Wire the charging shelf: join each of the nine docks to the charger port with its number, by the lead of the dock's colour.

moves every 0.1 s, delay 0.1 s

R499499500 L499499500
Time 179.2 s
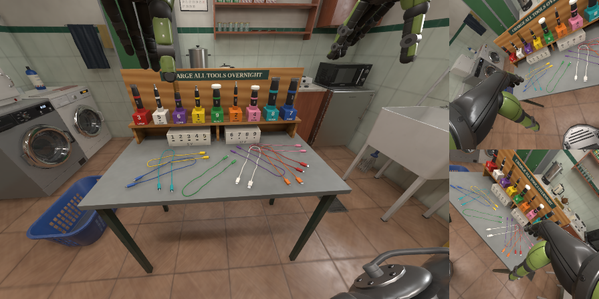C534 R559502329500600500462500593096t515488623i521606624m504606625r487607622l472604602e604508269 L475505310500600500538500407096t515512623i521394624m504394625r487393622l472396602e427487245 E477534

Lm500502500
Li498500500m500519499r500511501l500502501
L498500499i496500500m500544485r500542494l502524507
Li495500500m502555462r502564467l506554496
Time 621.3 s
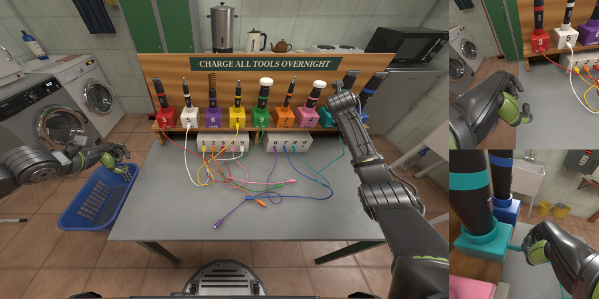C546 R619602376509591540599497483000t521560591i520548607m507545562r490543556l477542551e595588291 L413602333544588516528504404017t517476606i517431608m507457574r490460566l479460559e362552235 E500546

hold
Rt500502505i506477476m500501499r500501498l500501499
Rt500499507i505480481m500501497l500501498
Rt499496509i504484485r500501498
Rt500500507i505481481
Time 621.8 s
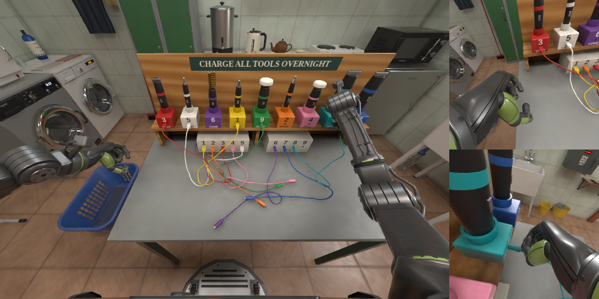C546 R619602376509591540599497483000t521559590i520547606m507546560r490544554l477543550e595588291 L413602333544588516528504404017t517476606i517431608m507457574r490460566l479460559e362552235 E500546

R496499502t501506503i507477474m500499501r499500500
Rm500499502r500500501l501499501
R496499501t501506504i507476475
Rm500500502r500500501
Rr500500501l500500501
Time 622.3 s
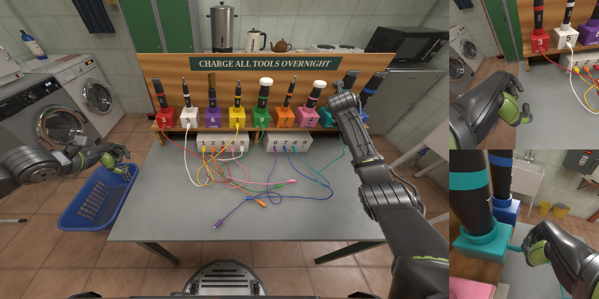C546 R619602376509591540599497483000t521559590i520546606m507545562r490544555l478542550e595588290 L413602333544589516528504404017t517476606i517431608m507457574r490460566l479460559e362552235 E500546

hold
Ri507476474
Rt501505504i506477476
R495499501t499496508i504487487m499500502r500499502l500499501
R494499501t496482514i499506498m499499505r500499505l501498505
Rt496473515i498517501m499498510r500497509l502497507
R494498500t496474514i498517501l501498507
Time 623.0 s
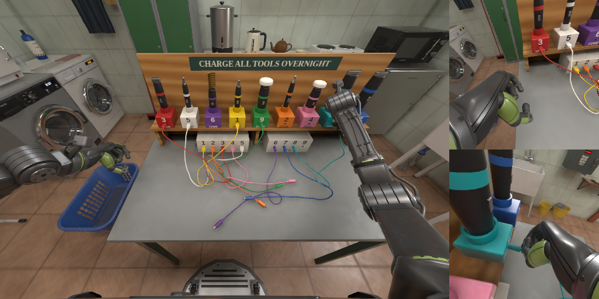C546 R618602376509591540599497484000t520552595i519553607m506544568r490542560l478540555e595588290 L413602333544589516528504404017t517476606i517431608m507457574r490460566l479460559e362552235 E500546

R497492496t497479511
R499488491t499489504i499507500m500500502r500500502l501500502
R501488484t500491502i499506500m500500502l500500501
R501491477r500500501
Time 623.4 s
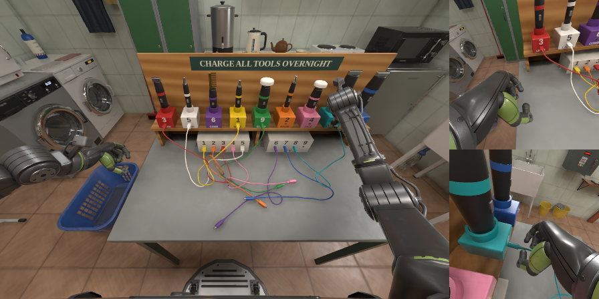C546 R618598372509591540599497484012t517528606i517567607m506543573r490540565l479539559e597588289 L413602333544588516528504404017t517476606i517431608m507457574r490460566l479460559e362552234 E500546

R501492468
R500494461500499500500t500499500
R494497460500495500500e520509471
R487499463500491500500e528498467
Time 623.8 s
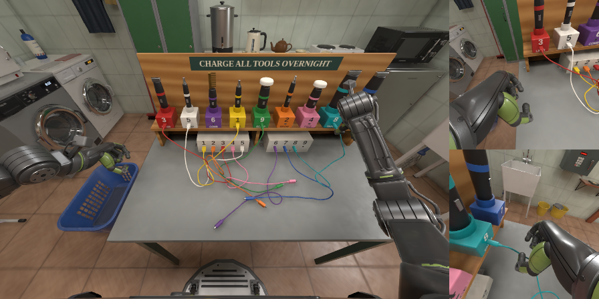C546 R616596357508591540599497487017t517525607i517569607m506543574r490540566l478539560e604593278 L413602333544588516528504404017t517476606i517431608m507457574r490460566l479460559e362552234 E500546

R479503471499487500500e526495469
R473508479499483501500
R470510484500482501500
R470509486500482501500
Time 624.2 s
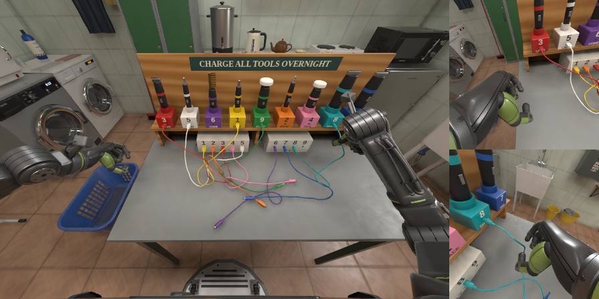C546 R605599348499591541599497510017t517525607i517569607m506543574r490540566l478539560e612593267 L413602333544588516528504404017t517476606i517431608m507457574r490460566l479460559e362552235 E500546

R470508486500482501500
R471508486501482500500
R471509486501481500500e507501481
R471509486500482501500e507500482
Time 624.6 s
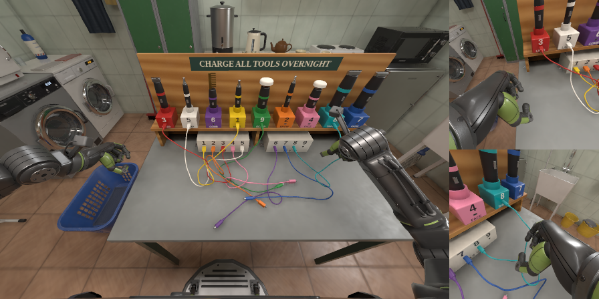C546 R591603342487591540593497537017t517525607i517569607m506543574r490540566l478539560e614595258 L413602333544588516528504404017t517476606i517431608m507457574r490460566l479460559e362552235 E500546

R470509487500482501500e506500484
R470509488501482501500e504501485
R471509488501482501500
R471508488500482501500
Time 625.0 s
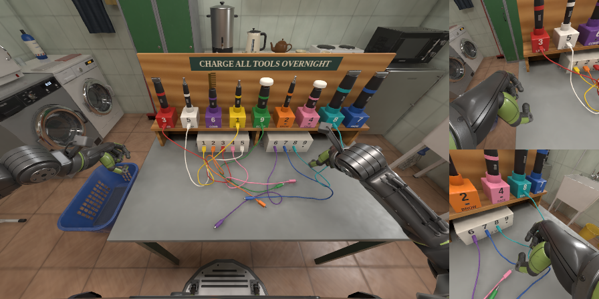C546 R577607336476590535579497561017t517525607i517569607m506543574r490540566l478539560e616595252 L413602333544588516528504404017t517476606i517431608m507457574r490460566l479460559e362552235 E500546

R470508489500482500500
R470509490501482500500
R471509489501482501500
R471509489500482501500
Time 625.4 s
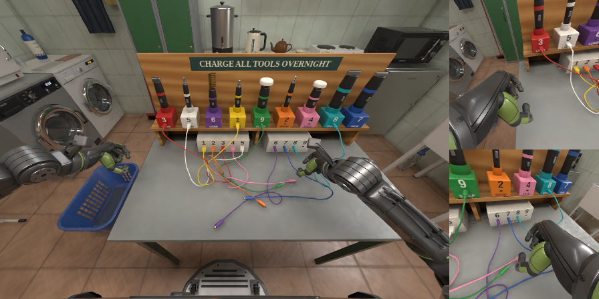C546 R564612331467590528559497580017t517525607i517569607m506543574r490540566l478539560e617596248 L413602333544588516528504404017t517476606i517431608m507457574r490460566l479460559e362552235 E500546

R470508489500482501500
R470508489500481501500
R470509489501481501500
R470509488501482501500
